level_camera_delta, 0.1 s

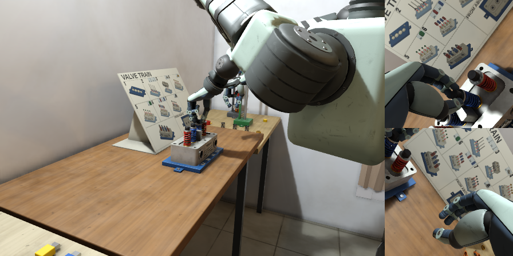R 159 194 1017, 0 100 0, -95 0 32, 15, tips 12 26 105, 20 53 105, 6 53 105, -9 34 55. L 27 222 878, 0 100 0, 86 0 -51, 9, tips 13 -30 104, 20 -52 105, 5 -50 105, -8 -35 51. Base. Camera 350, 1 27 96, 100 -3 0

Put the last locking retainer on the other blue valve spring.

R500500500500500500501t500500500i500500500m500500500r500500500 L500500502500500500499m500500501r500500500 B500500500
